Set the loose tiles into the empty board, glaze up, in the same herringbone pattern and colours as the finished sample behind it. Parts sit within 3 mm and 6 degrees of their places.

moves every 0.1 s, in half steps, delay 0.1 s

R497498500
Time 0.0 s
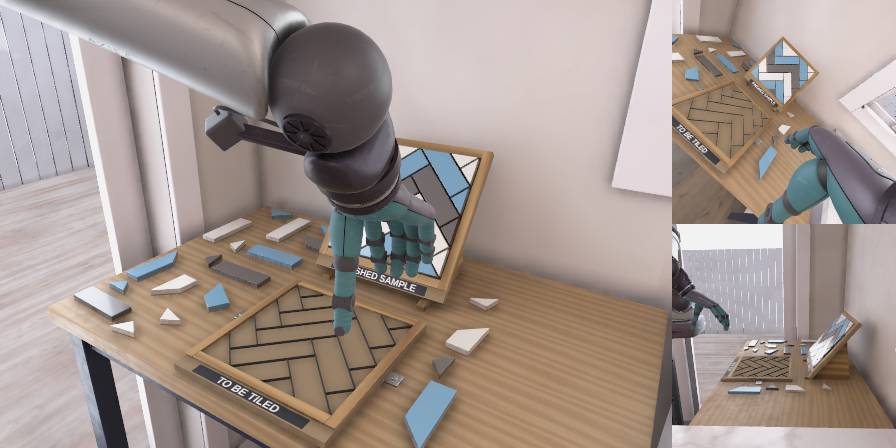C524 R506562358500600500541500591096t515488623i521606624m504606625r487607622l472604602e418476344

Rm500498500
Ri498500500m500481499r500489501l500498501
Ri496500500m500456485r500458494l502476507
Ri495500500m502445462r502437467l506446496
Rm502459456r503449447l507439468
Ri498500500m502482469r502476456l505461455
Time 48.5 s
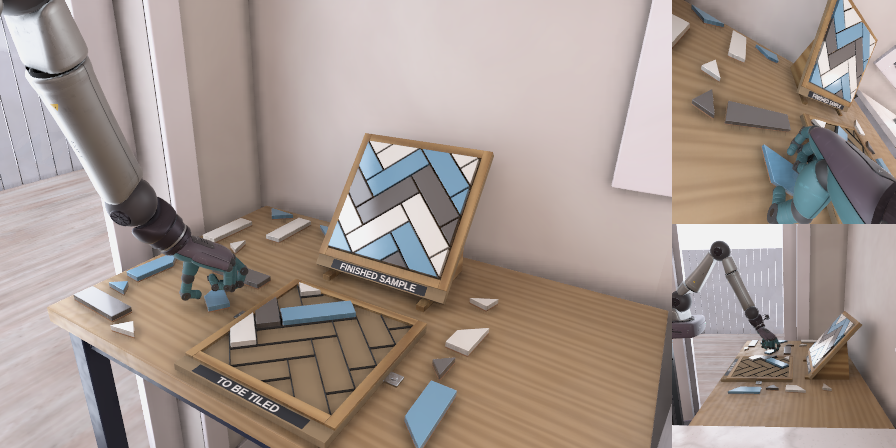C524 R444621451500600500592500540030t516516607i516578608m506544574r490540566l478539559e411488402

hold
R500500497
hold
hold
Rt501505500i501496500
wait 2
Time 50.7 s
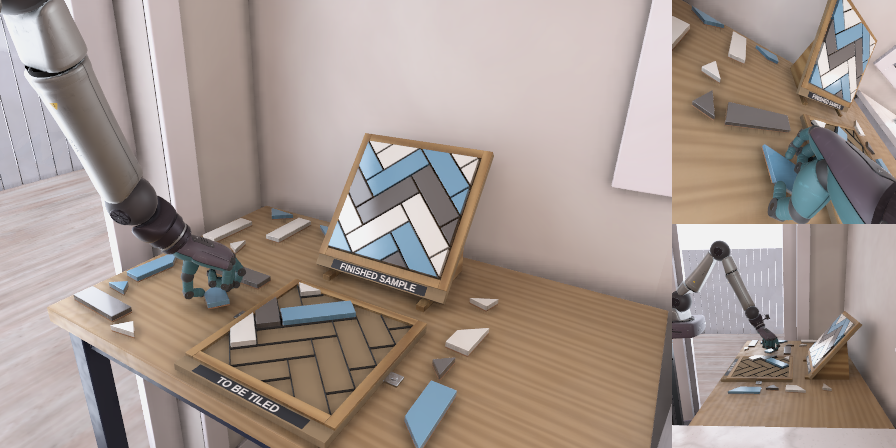C524 R444619452500600500592500540020t517522607i517570608m507544566r490540559l479539554e410488402

R522458494500504500500m500500497r500501498l500501498
R537458492500506500500
R554466490502510501500
R571474487502512501500m500501499r500501499l500501499
R584484486502516501500
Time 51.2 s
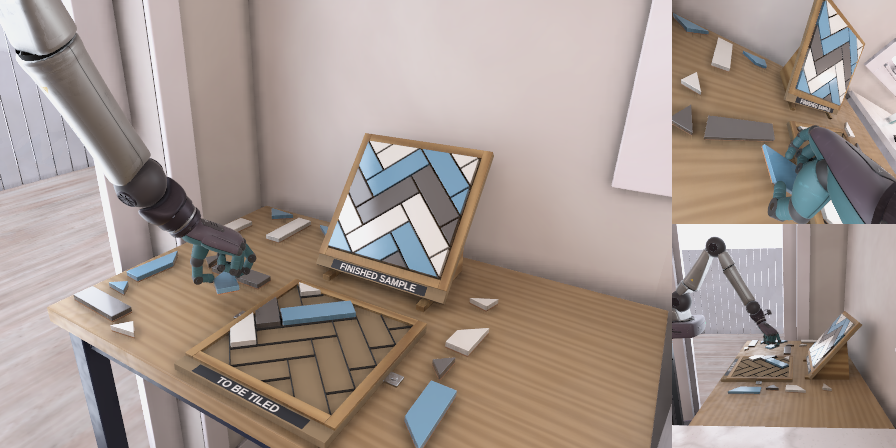C524 R450612451500600500593500536020t517522607i517570608m507544563r490541557l478540552e408484397

R598490484500518500500
R603498483500518500500r499501499
R607504481501518498500
R595508484503516500500
R571514487503514500500
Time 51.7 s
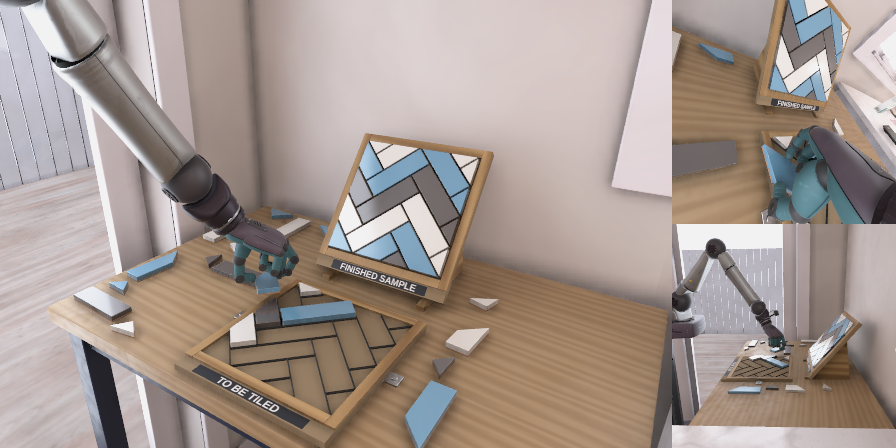C524 R470611448500600501597500525021t517522607i517570608m507545562r490543556l478541551e414486395

R546512491
R523508495
hold
hold
hold
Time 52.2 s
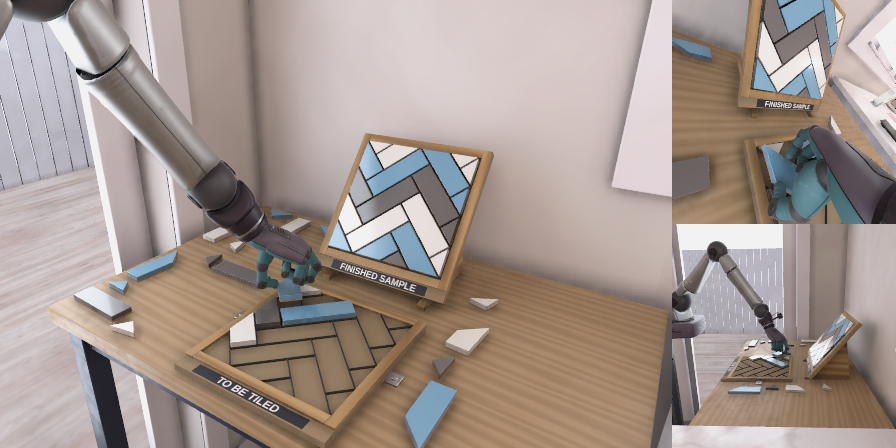C524 R478613446500600502598500520021t517522607i517570608m507545562r490543556l478541551e419490396

hold
R498510499
R497518498502502501500
R497524498
R500522497
hold
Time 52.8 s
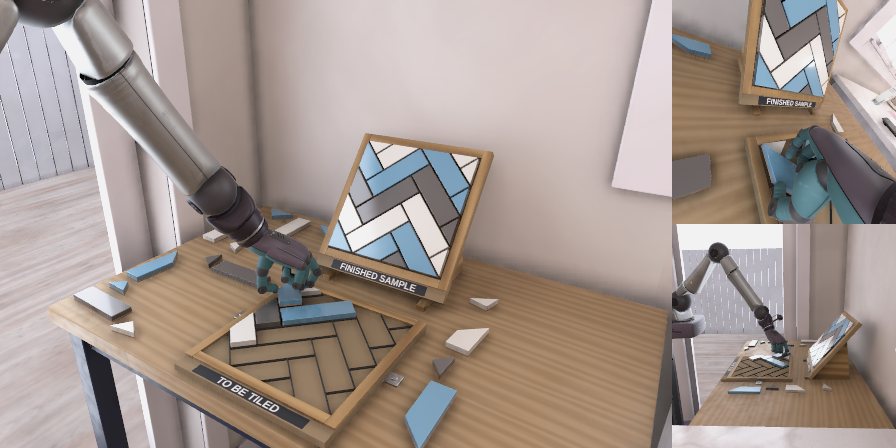C524 R478616446499600502598500519021t517522607i517570608m507545562r490543556l478541551e420492397

hold
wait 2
R498500499t500504499i501494498
Rt500501499i500498499
Rt500499500i500501500
Rt500496500i500504500
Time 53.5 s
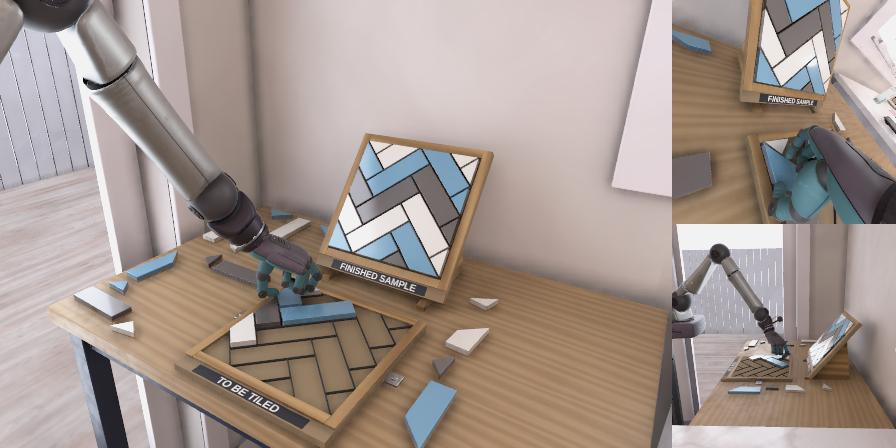C524 R478618446499600502598500519021t517522607i517570608m507545562r490543556l478541551e420493398

Rt499494500i500506500
Ri499507499m500499505r500500503l500500503
Rm500499506r500499503l500499503
Rm500500506r500498507l501498506
Rm500500506r500499503l501499503
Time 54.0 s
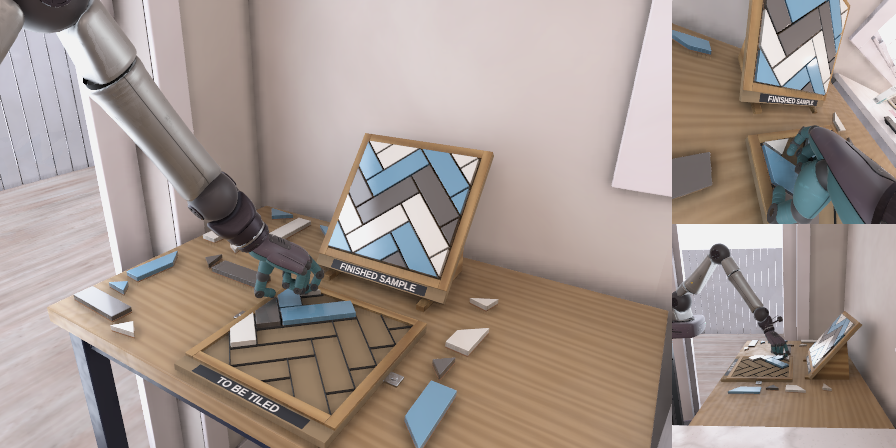C524 R478617446499600502598500519030t516516607i516578607m507544567r490542559l478541554e420493398

Rm500500505r500500502l500500503
R498496499m500499504r500500502l500500502
R499486502
R497476508502504501500m500500501r500500502
R489468529504514501500r500500502l501500501
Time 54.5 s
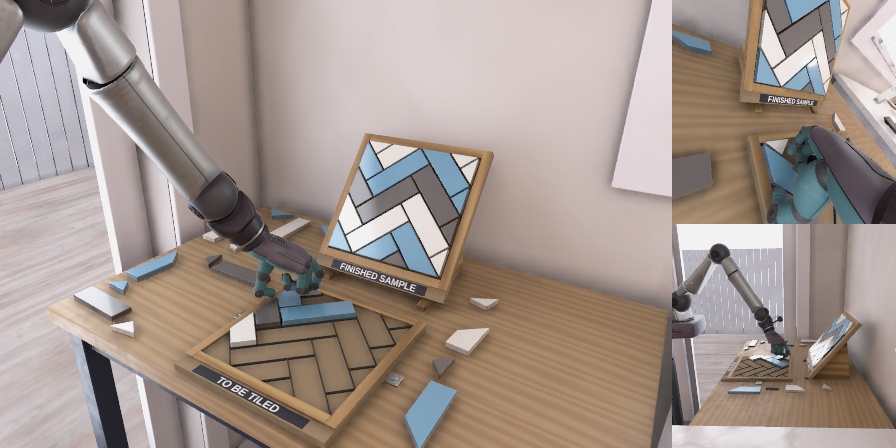C524 R478617446499600502598500519030t516516607i516578607m507543573r490541563l478540558e420492398

R478466555507524500500
R463470589512536501500r500500502l501500501
R454474612514548500500r500499501
R446482631517554500500
R443488639518558498500
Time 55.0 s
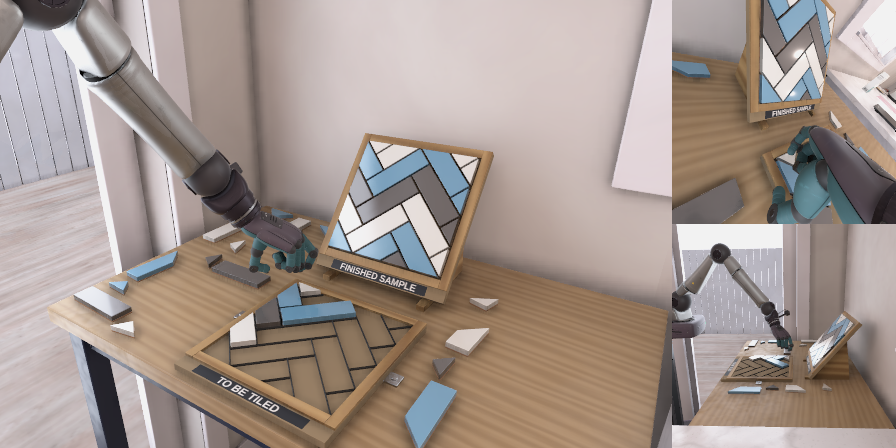C524 R473611462500600509600500497030t516516607i516578607m506544574r490540566l479539559e417494404

R439494641520560497500
R439496641519560494500
R443496631517556493500
R448496618515550493500
R460496590512538494500
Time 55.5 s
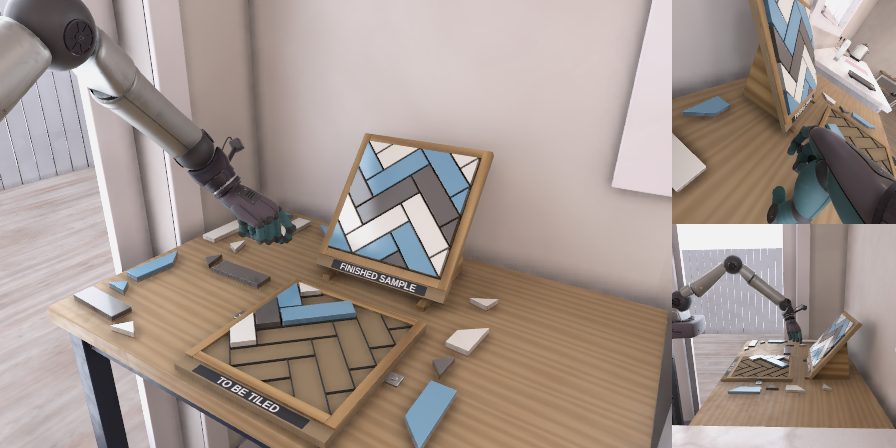C524 R463609488508598519592500461030t516516607i516578607m506544574r490540566l479539559e412506418

R470498562508526496500
R484498533507516497500
R492498514
hold
R500498500
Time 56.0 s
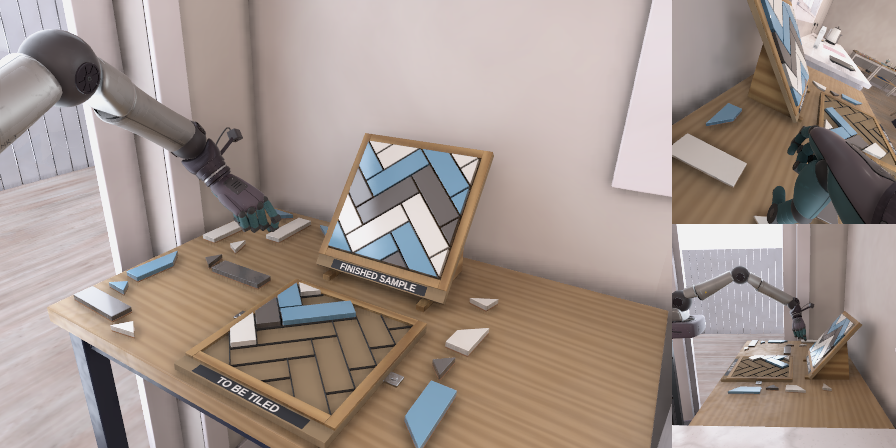C524 R457609501515596523583500444030t516516607i516578607m506544574r490540566l479539559e407518427

hold
hold
B504498500
B514492500
B528483500
B538477500
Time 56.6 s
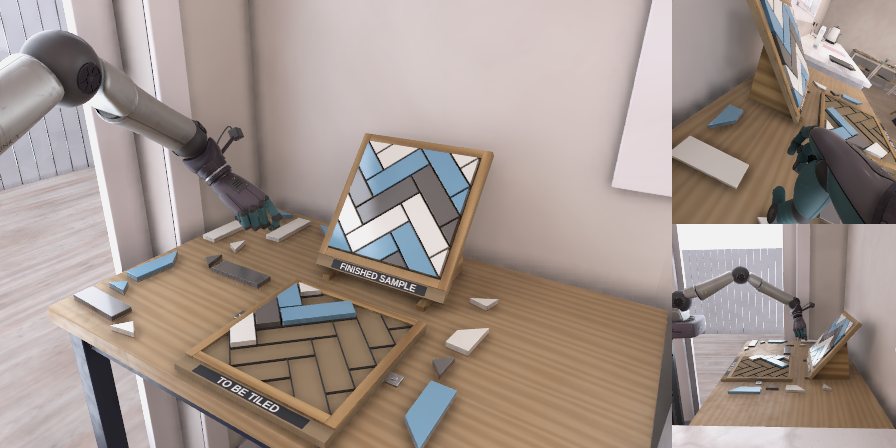C524 R460608504516596523583500444030t516516607i516578607m506544574r490540566l479539559e412518431

B541476500
B535479500
B524485500
B510494500
hold
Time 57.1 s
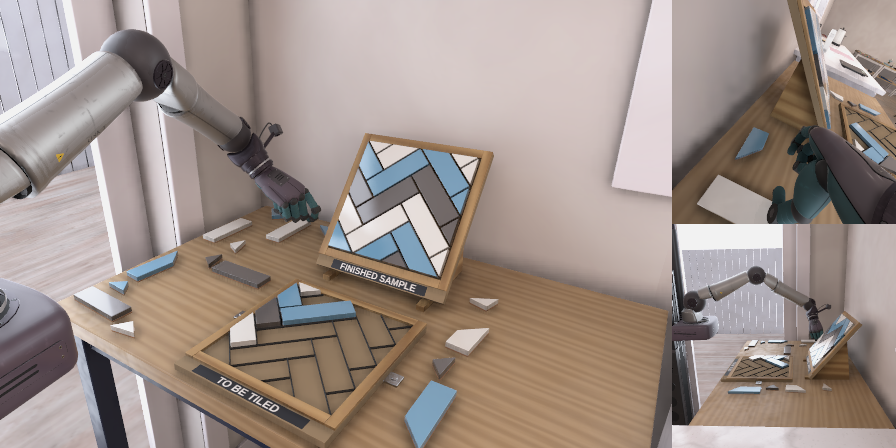C524 R479609516515596523583500444030t516516607i516578607m506544574r490540566l479539559e428517441

hold
hold
hold
hold
hold
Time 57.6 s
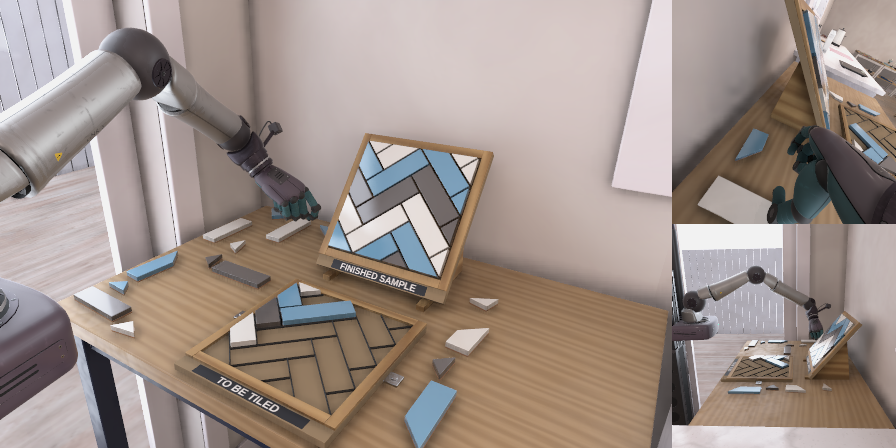C524 R477609516515596523583500444030t516516607i516578607m506544574r490540566l479539559e427518441

hold
R493500510
R485504524
R472512546
R463520562
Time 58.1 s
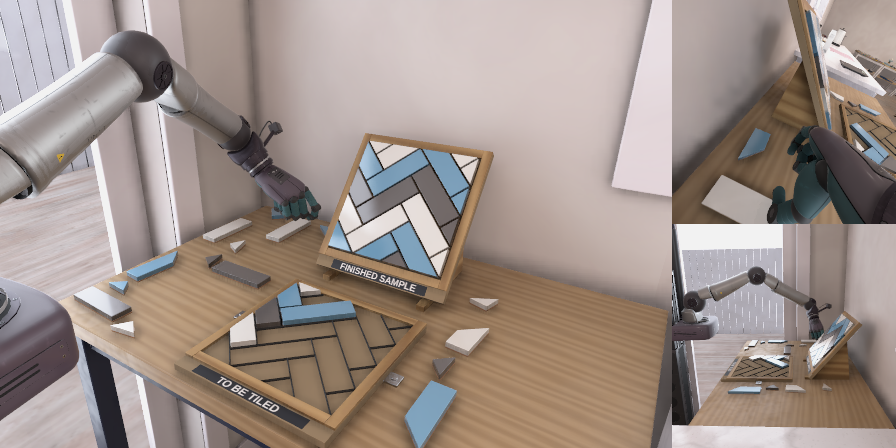C524 R477609517515596523583500444030t516516607i516578607m506544574r490540566l479539559e427519442

R465528559
R474532543
R486526522
hold
hold
